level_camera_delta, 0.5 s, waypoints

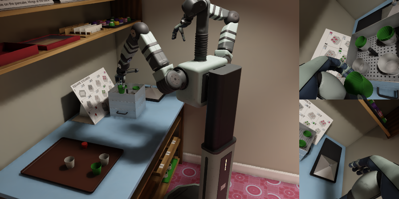R 183 345 1714, 0 100 -1, -66 1 75, 81, tips 13 -10 103, 18 89 104, 3 90 105, -11 90 102. L -200 617 1574, -1 100 0, 47 0 -88, 44, tips 12 -8 105, 20 -65 105, 5 -65 106, -9 -34 55. Base. Camera 863, -1 42 91, 100 3 0

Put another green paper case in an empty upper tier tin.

R501500500 L556523552500507500497t499499500i500500500m500502499r500500500 B500500500
